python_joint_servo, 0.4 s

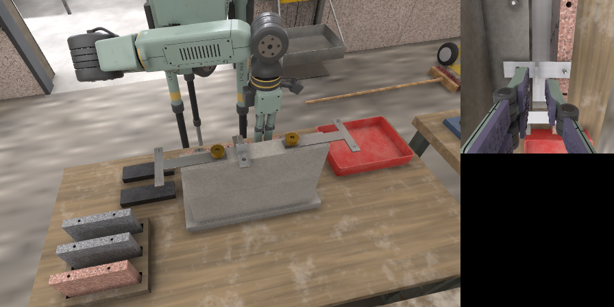R joints 32 114 -69 120 -59 96 -12, 527 211 219, 0 0 -100, -96 -27 0, 16. Torso joints 598. Base. Camera 1032 191 711, -66 -8 -75, -8 100 -4
arm.servo_j([0.563, 1.985, -1.197, 2.087, -1.026, 1.668, -0.211])
arm.gripper.move(0.016)
torso.move(0.598)
base.move(0.000, 0.000, 0.000)

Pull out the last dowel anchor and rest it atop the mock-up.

arm.servo_j([0.566, 1.964, -1.230, 2.119, -1.060, 1.636, -0.203])
